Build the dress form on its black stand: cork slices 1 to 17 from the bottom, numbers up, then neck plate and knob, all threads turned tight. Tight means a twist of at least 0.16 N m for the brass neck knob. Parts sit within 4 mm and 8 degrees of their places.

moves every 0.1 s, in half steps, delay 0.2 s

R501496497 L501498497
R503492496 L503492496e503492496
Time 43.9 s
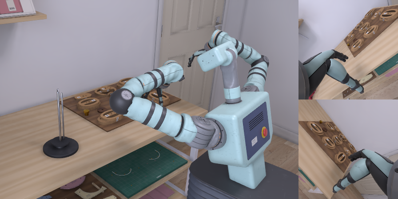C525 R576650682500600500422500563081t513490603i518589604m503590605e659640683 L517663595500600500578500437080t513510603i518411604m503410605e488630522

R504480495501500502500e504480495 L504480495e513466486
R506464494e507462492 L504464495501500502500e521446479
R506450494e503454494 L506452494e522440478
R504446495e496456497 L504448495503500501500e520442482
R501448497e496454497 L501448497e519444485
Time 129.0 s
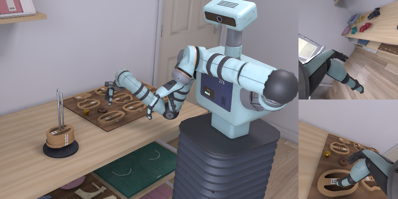C525 R463695660473596493475500597061t513502605i518576606m503576606e542694639 L522626499500600500586500551080t513510603i518411604m503410605e595581458

R562504582502534499500e526504510
R567504579502534499500e526504510
R570504576502532499500e527502508
R573502574502532499500e527500508
R577502569501532497500e529500507
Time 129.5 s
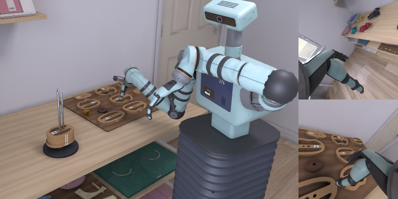C525 R480697682473596502507500600061t513502605i518576606m503576606e550695641 L522626499500600500586500551080t513510603i518411604m503410605e595581458

R580504565500532500500e529500507
R582504562500532500500e531500506
R585502558501530497500e531498506
R585502558502530499500e532498508
R585502558502530499500e530496509
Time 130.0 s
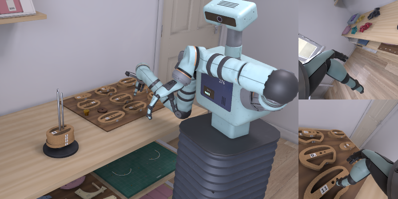C525 R501698701475596509536501593061t513502605i518576606m503576606e558695643 L522626499500600500586500551080t513510603i518411604m503410605e595581458

R585504558499530498500e526496510
R584504556499530498500e527494515
R580506554502526499500
R572506551502522499500
R557508541500516500500
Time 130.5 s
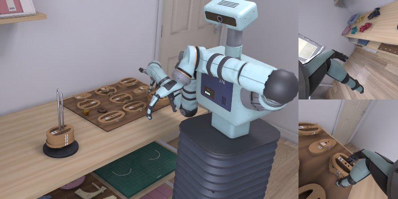C525 R524700717479597515561500580061t513502605i518576606m503576606e566694646 L522626499500600500586500551080t513510603i518411604m503410605e595581458

R541512532500510500500
R531514526500506500500
R527514524e528490514
R517508514
hold
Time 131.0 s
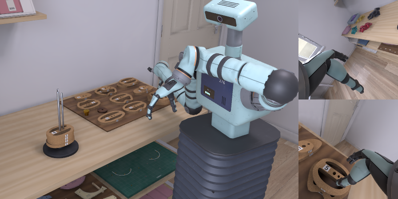C525 R537704727481597517569501572061t513502605i518576606m503576606e573692650 L521626499500600500586500551080t513510603i518411604m503410605e595581457

hold
hold
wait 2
R502500499
hold
hold
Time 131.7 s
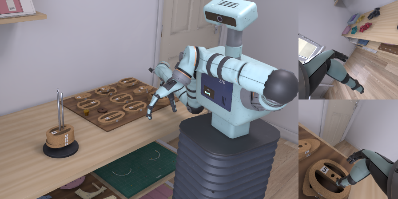C525 R538705728481597518569500572061t513502605i518576606m503576606e576691651 L521626499500600500586500551080t513510603i518411604m503410605e595581458

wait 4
R503518498
R504538495500502500500
R504536495
R503526498t500502500i500499500m500498500
R502520499t500503500m500499500
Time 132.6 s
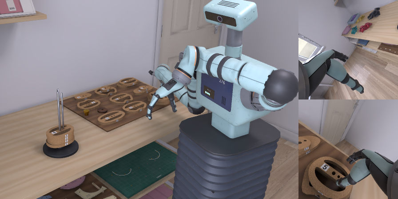C525 R538710728481597518570500572061t513502605i518576606m503576606e577691650 L522626499500600500586500551080t513510603i518411604m503410605e595581458

R502518499t500509500i500495500m500497499
Rt500501500i500501500m500499500
R503500501t500507500i500496500m500496500
Rt500498500i500500499m501500500
Rt500503500i500497500m500495500
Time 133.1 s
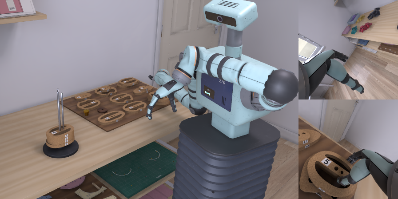C525 R539716727481597518570500572054t513507605i518573606m503574605e579691648 L522626499500600500586500551080t513510603i518411604m503410605e595581458

Rt500498500i500502500m500495500
hold
Rt500503500i500498500m500499500
Rt500513499i500491500m500498499
Rt501521498i500486499m500496499
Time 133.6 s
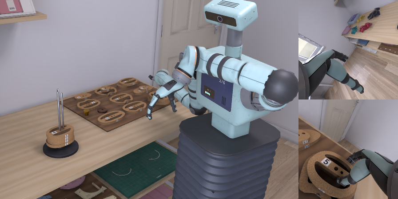C525 R539716727481597518570500572054t513506605i518574606m504569606e579691648 L522626499500600500586500551080t513510603i518411604m503410605e595581458

Rt501521497i500487499m500493499
Rt501521497i499486499m500492499
Rm500491499
Ri499485498
hold
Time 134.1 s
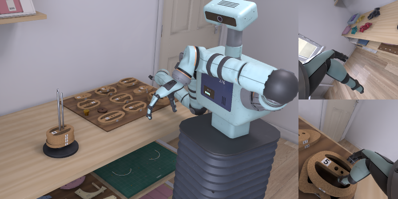C525 R539716727481597518570500572049t513509605i518571605m503569605e579691648 L522626499500600500586500551080t513510603i518411604m503410605e595581458

hold
hold
R502470499e498498508
R496446497500498500500
R478440489500494500500
R458444478500488500500
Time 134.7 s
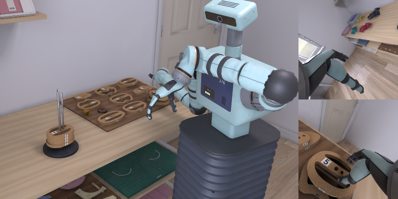C525 R539712727481597518570500572048t513509605i517571605m503569605e579691649 L522626499500600500586500551080t513510603i518411604m503410605e595581458

R435450465500480500500
R419456458500476500500e449508499
R416458455500476500500e445506501
R416458455500474500500e439504497
R416458455498474501500e434502496
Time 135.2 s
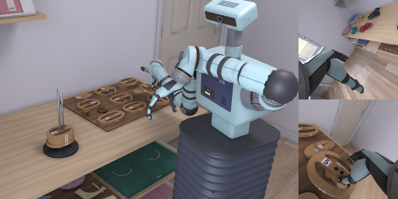C525 R522698719479597515557500582048t513509605i517571605m503569605e568693649 L521626499500600500586500551080t513510603i518411604m503410605e595581458

R416458455498476501500e432498497
R416458455500474500500
R416458455500474500500
R418456452498474501500
R421456448499474503500e433488487
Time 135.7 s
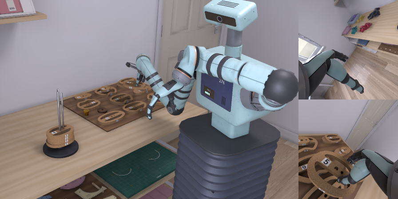C525 R498687706476597509536500593048t513509605i517571605m503569605e549693648 L521626499500600500586500551080t513510603i518411604m503410605e595581458

R425456443501472502500e439486486
R429454439500472500500e436484476
R435452433498472501500e429480455
R440452428499470503500e427478438
R447452424499470503500e431474426
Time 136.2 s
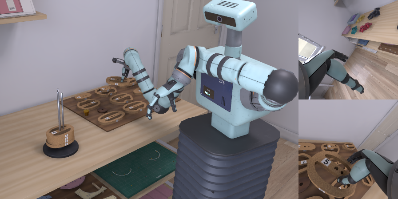C525 R476676690475597503511500599048t513509605i517571605m503569605e530689643 L521626499500600500586500551080t513510603i518411604m503410605e595581458

R451450420500472500500e436470421
R456450417500472500500e443464417
R461452417500470500500e452462417
R462452416498470501500e461462426
R462450416498470501500e467460432
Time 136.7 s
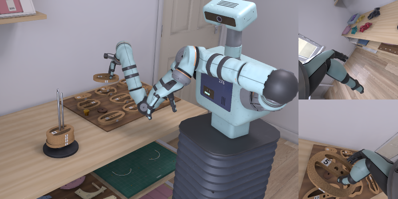C525 R462663668475597495483500599048t513509605i517571605m503569605e512682623 L521626499500600500586500551080t513510603i518411604m503410605e595581458

R462450416500470500500e472460438
R461452414500470500500
R461452414498472501500
R462452416498472501500
R460454415498472501500
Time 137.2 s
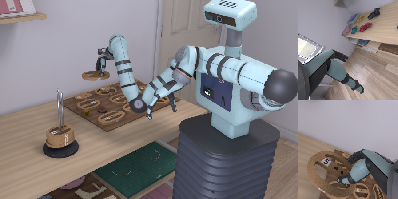C525 R451650644477597488456501590048t513509605i517571605m503569605e503670605 L522626499500600500586500551080t513510603i518411604m503410605e595581458

R458456416498472501500
R453462416498476501500e486466476
R449468416499480503500
R443474417499484503500
R438480418498486501500
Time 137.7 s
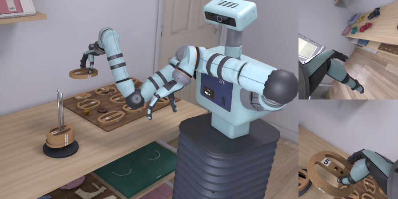C525 R438639620481597483435501576048t513509605i517571605m503569605e498659594 L522626499500600500586500551080t513510603i518411604m503410605e595581458

R436486421498490501500
R434490427498492501500e481470506
R444492440
R457496455499498503500
R477498476499498503500
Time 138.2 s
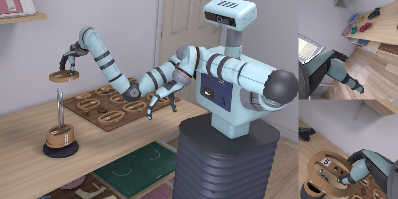C525 R421635598483597481428501569048t513509605i517571605m503569605e494650591 L522626499500600500586500551080t513510603i518411604m503410605e595581458

hold
hold
R502496503498500501500
hold
hold
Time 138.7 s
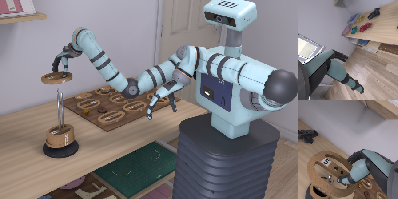C525 R416635594483597480427501568048t513509605i517571605m503569605e492646591 L522626499500600500586500551080t513510603i518411604m503410605e595581458

hold
R503498501
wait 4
R504518503
R504538503
R504542503502500499500
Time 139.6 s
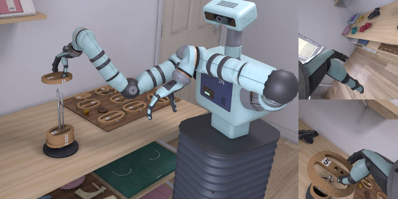C525 R416636594483596480427501568048t513509605i517571605m503569605e492646591 L522626499500600500586500551080t513510603i518411604m503410605e595581458

R504536503
R503526501
R503518501
R503514501
R502512503
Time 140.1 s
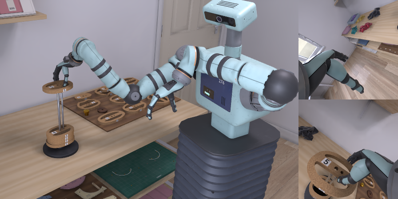C525 R417646594483597481427501568048t513509605i517571605m503569605e495654593 L522626499500600500586500551080t513510603i518411604m503410605e595581458

R502510503e500508512
R503508501e499508510
R502506499
R502504499
R500504500
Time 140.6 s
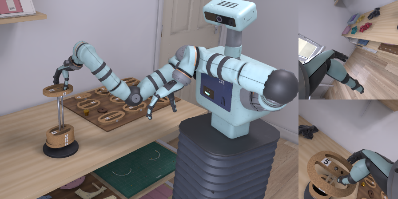C525 R417650594483597481427501568048t513509605i517571605m503569606e496657595 L522626499500600500586500551080t513510603i518411604m503410605e595581458

R503504501
R503502501
hold
Rt500521496i500487499m501493498
hold
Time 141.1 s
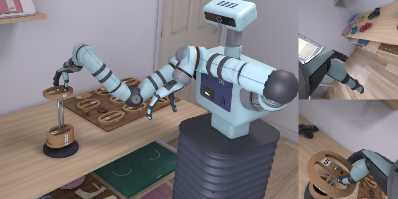C525 R416652594483597481427501568048t513509605i517571605m503569606e497658596 L522626499500600500586500551080t513510603i518411604m503410605e595581458

hold
hold
hold
R504494503
hold
hold
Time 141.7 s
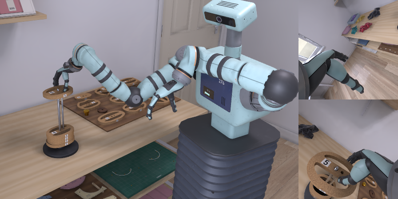C525 R416652594483597481427501568048t512509604i518571605m504569605e497658596 L522626499500600500586500551080t513510603i518411604m503410605e595581458

R504506503498502501500
R504518503498504501500
R504532503t502521497
R504548503
R501566502
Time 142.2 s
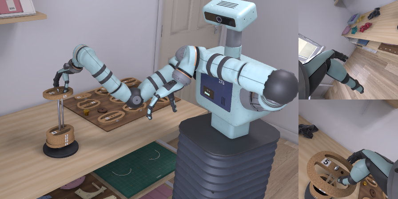C525 R417653594482596480428501569049t512509604i518571605m504569605e497659596 L522626499500600500586500551080t513510603i518411604m503410605e595581458

R501580502e522542531
R503586501e524542535
R503588501
R501588502
R501584502
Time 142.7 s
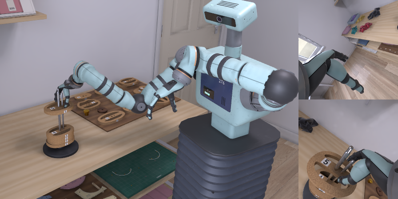C525 R417673594482597481428501570049t513509604i518571605m504569605e503670602 L522626499500600500586500551080t513510603i518411604m503410605e595581458

R503568501
R503550501
R504532503
R502520503t501516498i500490499m500494499
R501510502t500506500i500497500m500498500
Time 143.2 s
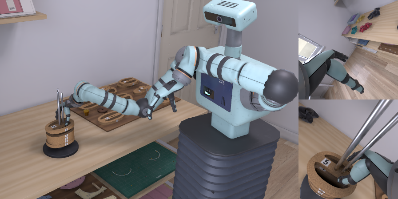C525 R417694594483597481428501570049t513509604i518571605m504569605e509677608 L522626499500600500586500551080t513510603i518411604m503410605e595581458

Rt500499500i500501500m500501500
R503498501t500499500i500501500m500502500
Rt500499500i500502500m500502500
Rt500498500i500502500m500502500
Rt500494500i500506500m500505500
Rt500495500i500504500m500505500
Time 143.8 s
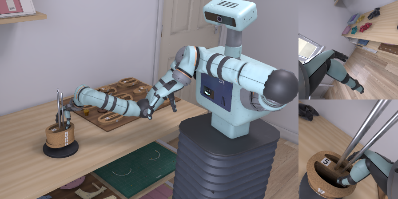C525 R417698594482597481428501570053t513506604i518573605m504571605e510678609 L522626499500600500586500551080t513510603i518411604m503410605e595581458

Rt500497500i500501500
R503484501
R503468501t500501500e490492499
R511464512e494498510
R524472526e505510522
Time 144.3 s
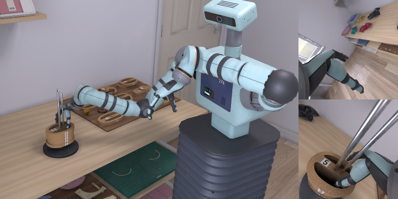C525 R417696594482596480428501569062t513502604i518576605m504576605e509678608 L522626499500600500586500551080t513510603i518411604m503410605e595581458

R541480541e522522527
R557486557e536532532
R566490566e540534544
R567490568e542532543
R558492559e537526530
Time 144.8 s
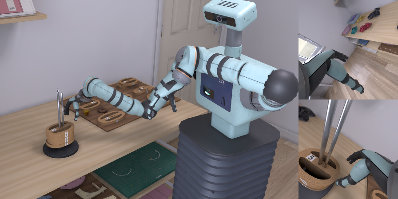C525 R427690604482596480428501569061t513502604i518576605m504576605e514682614 L522626499500600500586500551080t513510603i518411604m503410605e595581458

R546494545e528518526
R529496527e515510519
R511496512e504502507
Re498498501
hold
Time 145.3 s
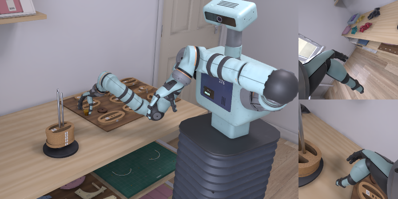C525 R439689616482596480428501569061t513502604i518576605m504576605e523689623 L522626499500600500586500551080t513510603i518411604m503410605e595581458

hold
B496496504
B489488513
B480477524
B472467534
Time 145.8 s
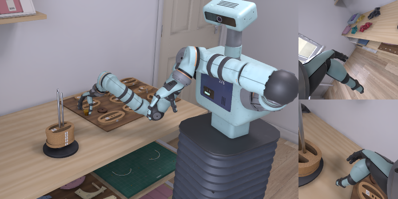C525 R438689616483597481428501569061t513502604i518576605m504576605e523689624 L522627499500600500586500552080t513510603i518411604m503410605e595581458

B466459541
B463455545
B463455546
B466458544
B470464538
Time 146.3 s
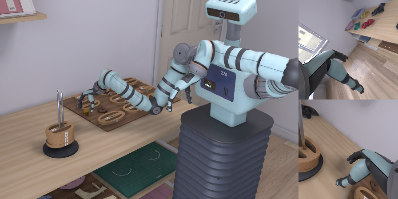C525 R439689620485596478418501558061t513502604i518576605m504576605e521689638 L539626517500600500577500563080t513510603i518411604m503410605e614580483

B476472529
B485482518
hold
hold
hold
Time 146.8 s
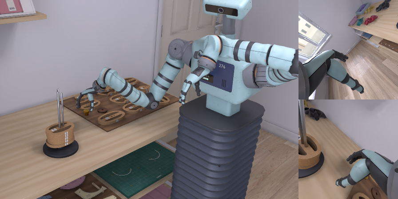C525 R437689622488596476412501548061t513502604i518576605m504576605e517688650 L548626531500600499570501572080t513510603i518411604m503410605e630581508

hold
hold
hold
hold
hold
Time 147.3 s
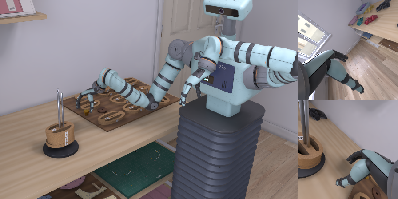C525 R437689621488597477412501548061t513502604i518576605m504576605e517689650 L548626529500600500570500572080t513510603i518411604m503410605e630581508

hold
hold
R509498529t500499500i500501500m500501500
R517500559500502500500
R524504580500504500500
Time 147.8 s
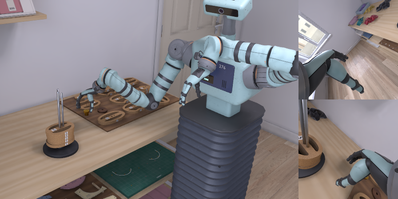C525 R438689621488597477412501548061t513502604i518576605m504576605e517688650 L548626529500600500570500572080t513510603i518411604m503410605e630581508

R527504595500504500500e530516554
R528504599500506500500e531514560
R526504600e533510559
R528506599502504499500e535506558
R529506601502506499500e538504559
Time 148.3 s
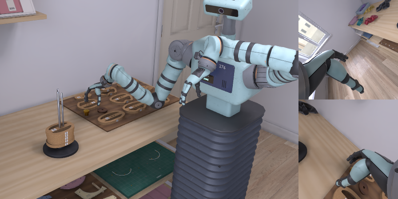C525 R444691645487596477414501552063t513502604i518577605m504577605e525693662 L548626530500600500570500572080t513510603i518411604m503410605e630581508

R529504601
R529504601500504500500
R529504601501506502500
R529504601
R528504599500504500500
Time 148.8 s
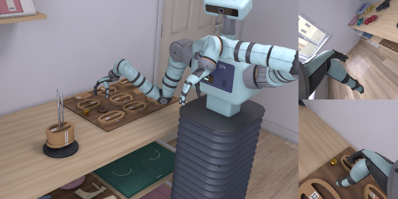C525 R451693673486596477417501555063t513502604i518577605m504577605e536693679 L548626530500600500570500572080t513510603i518411604m503410605e630581508

R528506599500506500500
R528504599502506499500
R528504599502504499500
R529504601500504500500
R529504601501506502500
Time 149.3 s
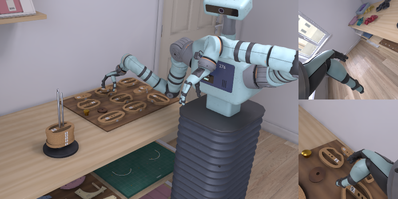C525 R458695700486597478419501559063t513502604i518577605m504577605e547690694 L548626530500600500570500572080t513510603i518411604m503410605e630581508

R528504599501506502500
R529504598
R530504600502504499500
R529504601502506499500
R528504599501506502500
